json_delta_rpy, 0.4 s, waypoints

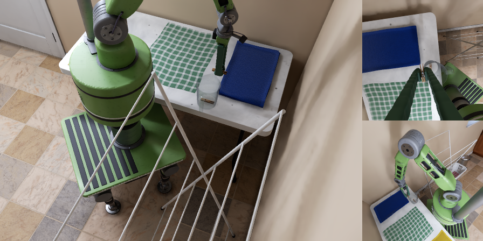R 515 -104 206, 1 0 -100, -70 -71 -1, 11. Camera -103 -1035 1355, 24 52 -82, 92 -40 1

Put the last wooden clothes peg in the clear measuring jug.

{"arm": {"position": {"x": -56.6, "y": -14.4, "z": -4.0}, "rotation": {"roll": -0.2, "pitch": 0.7, "yaw": 0.0}, "grip": 0.04}}
